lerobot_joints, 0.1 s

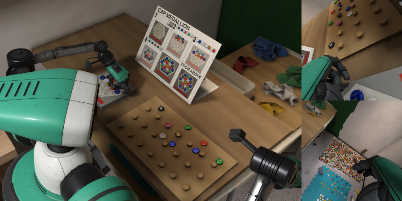R joints 34 106 13 103 106 -87 16, 409 -422 1225, 0 0 -100, 100 0 0, 96, tips 15 -12 123, 21 106 124, 4 106 125, -13 107 122, -28 104 102. L joints 88 87 -87 95 122 -68 -70, 445 394 896, -1 2 -100, -34 94 2, 24, tips 17 -20 107, 16 -74 108, 7 -44 72, -10 -39 63, -22 -41 56. Torso joints 224. Base. Camera -70 -586 1914, 41 58 -70, 82 -57 0
{"right_j1.pos": 33.9, "right_j2.pos": 106.1, "right_j3.pos": 12.8, "right_j4.pos": 102.9, "right_j5.pos": 105.6, "right_j6.pos": -87.1, "right_j7.pos": 16.0, "right_grip.pos": 100, "right_thumb_x.pos": 14.9, "right_thumb_y.pos": -12.0, "right_thumb_z.pos": 123.1, "right_index_x.pos": 21.1, "right_index_y.pos": 105.6, "right_index_z.pos": 124.2, "right_middle_x.pos": 3.9, "right_middle_y.pos": 106.3, "right_middle_z.pos": 125.3, "right_ring_x.pos": -12.5, "right_ring_y.pos": 106.7, "right_ring_z.pos": 121.6, "right_little_x.pos": -28.2, "right_little_y.pos": 104.4, "right_little_z.pos": 102.2, "left_j1.pos": 88.4, "left_j2.pos": 86.6, "left_j3.pos": -86.9, "left_j4.pos": 94.9, "left_j5.pos": 122.3, "left_j6.pos": -68.1, "left_j7.pos": -70.4, "left_grip.pos": 25, "left_thumb_x.pos": 16.5, "left_thumb_y.pos": -19.8, "left_thumb_z.pos": 106.8, "left_index_x.pos": 16.4, "left_index_y.pos": -73.7, "left_index_z.pos": 107.5, "left_middle_x.pos": 6.5, "left_middle_y.pos": -44.1, "left_middle_z.pos": 72.0, "left_ring_x.pos": -10.2, "left_ring_y.pos": -39.1, "left_ring_z.pos": 62.6, "left_little_x.pos": -22.0, "left_little_y.pos": -40.8, "left_little_z.pos": 56.1, "t1.pos": 224.1, "forward.pos": 0.0, "left.pos": 0.0, "turn_left.pos": 0.0}

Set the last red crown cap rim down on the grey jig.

{"right_j1.pos": 33.9, "right_j2.pos": 106.1, "right_j3.pos": 12.8, "right_j4.pos": 102.9, "right_j5.pos": 105.6, "right_j6.pos": -87.1, "right_j7.pos": 16.0, "right_grip.pos": 100, "right_thumb_x.pos": 14.9, "right_thumb_y.pos": -12.0, "right_thumb_z.pos": 123.1, "right_index_x.pos": 21.1, "right_index_y.pos": 105.6, "right_index_z.pos": 124.3, "right_middle_x.pos": 3.9, "right_middle_y.pos": 106.3, "right_middle_z.pos": 125.3, "right_ring_x.pos": -12.6, "right_ring_y.pos": 106.7, "right_ring_z.pos": 121.6, "right_little_x.pos": -28.2, "right_little_y.pos": 104.3, "right_little_z.pos": 102.2, "left_j1.pos": 88.0, "left_j2.pos": 83.9, "left_j3.pos": -86.2, "left_j4.pos": 97.3, "left_j5.pos": 120.5, "left_j6.pos": -66.2, "left_j7.pos": -66.4, "left_grip.pos": 25, "left_thumb_x.pos": 16.4, "left_thumb_y.pos": -19.7, "left_thumb_z.pos": 106.8, "left_index_x.pos": 16.3, "left_index_y.pos": -73.9, "left_index_z.pos": 107.3, "left_middle_x.pos": 6.5, "left_middle_y.pos": -44.0, "left_middle_z.pos": 73.7, "left_ring_x.pos": -10.2, "left_ring_y.pos": -39.3, "left_ring_z.pos": 63.9, "left_little_x.pos": -22.0, "left_little_y.pos": -40.8, "left_little_z.pos": 57.8, "t1.pos": 224.1, "forward.pos": 0.1, "left.pos": 0.1, "turn_left.pos": 0.0}
